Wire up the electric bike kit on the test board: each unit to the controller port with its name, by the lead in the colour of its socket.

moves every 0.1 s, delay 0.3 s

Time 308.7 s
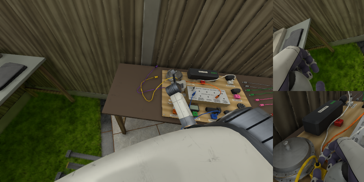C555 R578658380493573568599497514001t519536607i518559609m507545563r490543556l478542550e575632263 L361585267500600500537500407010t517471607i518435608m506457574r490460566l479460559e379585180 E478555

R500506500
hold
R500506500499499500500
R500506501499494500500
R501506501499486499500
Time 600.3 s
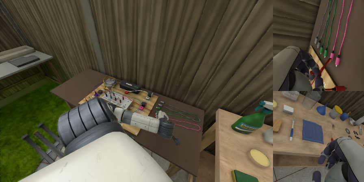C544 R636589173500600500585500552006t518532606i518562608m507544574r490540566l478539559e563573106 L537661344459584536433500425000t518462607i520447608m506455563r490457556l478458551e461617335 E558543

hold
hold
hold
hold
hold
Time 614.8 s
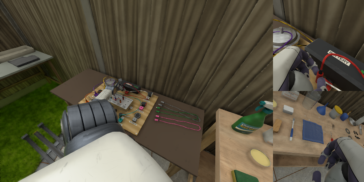C544 R636589173500600500585500552006t518532606i518562608m507544574r490540566l478539559e563573105 L473671437560574530545500411001t522465607i518443608m507455562r490457555l478458551e437616322 E558543

hold
Li503516490m500501501r500500501l500501501
hold
hold
hold
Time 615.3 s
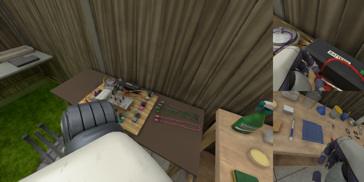C544 R636589173500600500585500552006t518532606i518562608m507544574r490540566l478539559e563573105 L473671437560574530545500411002t517465607i518442610m507454561r490456554l478457550e437616322 E558543

hold
hold
Lt504487493i502516489m500500501l501500500
L503502502501500499500
L511508505502499496500
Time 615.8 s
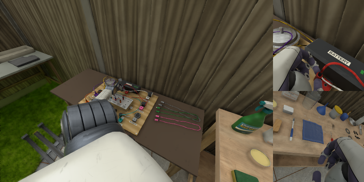C544 R636589173500600500585500552006t518532606i518562608m507544574r490540566l478539559e563573106 L473671437560574530545500411001t515464606i519442610m507455562r490457555l477458551e437616322 E558543

L516513508503499495500
L516515508503499495500
L511514506502499497500
L505512503
L500509501
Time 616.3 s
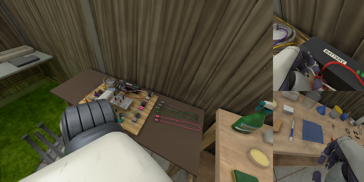C544 R636589173500600500585500552006t518532606i518562608m507544574r490540566l478539559e563573106 L478674439564570533545500411001t515464606i519442610m507455563r490457555l478458550e440617324 E558543

L497507500t505487493
L497506499t505485492i503517488
L497506499t505481489i504520485
Lt504478486i505521483
Lt503475483i506523481
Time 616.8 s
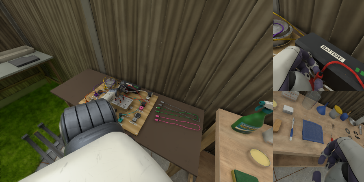C544 R636589173500600500585500552006t518532606i518562608m507544574r490540566l478539559e563573106 L480678440565568534546501411002t517465606i519443609m507455563r490457555l478458550e443616328 E558543

Lt502473480i506525479
Lt502471478i507527477
hold
hold
hold
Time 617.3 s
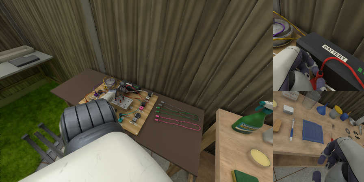C544 R636589173500600500585500552006t518532606i518562608m507544574r490540566l478539559e563573106 L479679440565568534546501411001t520465607i519443608m507455563r490457555l478458550e443616328 E558543

hold
hold
hold
hold
hold
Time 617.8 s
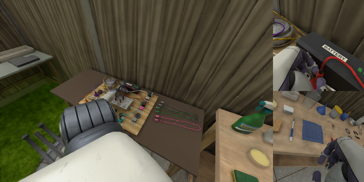C544 R636589173500600500585500552006t518532606i518562608m507544574r490540566l478539559e563573106 L479679440565568534546501411001t521465607i518443608m507455563r490457555l478458550e443616328 E558543

hold
L500503497502500501500
L500503496504500502500
L501504496504498502500t500472476
L501506497503496502500
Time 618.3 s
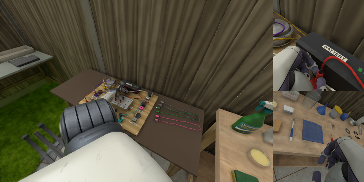C544 R636589173500600500585500552006t518532606i518562608m507544574r490540566l478539559e563573106 L479679440565568534546501411001t521465607i518443608m507455563r490457555l478458550e443616328 E558543

L501506497502493502500
L501507497501491501500
L501508497501489501500
L501508497500487501500t499473478i507529475
L501508497499487500500
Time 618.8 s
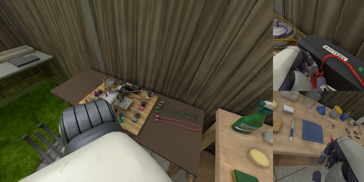C544 R636589173500600500585500552006t518532606i518562608m507544574r490540566l478539559e563573106 L479679440560568543551508415000t522463607i518442608m507455563r490457555l478458550e449622323 E558543

L501509497498488500500
L501509497499492500500
hold
L501508497499497501500
hold
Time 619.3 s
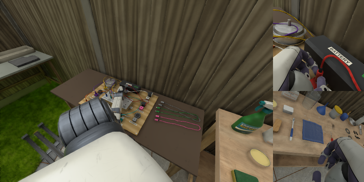C544 R636589173500600500585500552006t518532606i518562608m507544574r490540566l478539559e563573106 L479680441551567554566509426000t523463607i518442608m507455563r490457555l478458550e470631317 E558543

hold
hold
L500504499500499501500t497474478
L499501500500500500500
L499500500
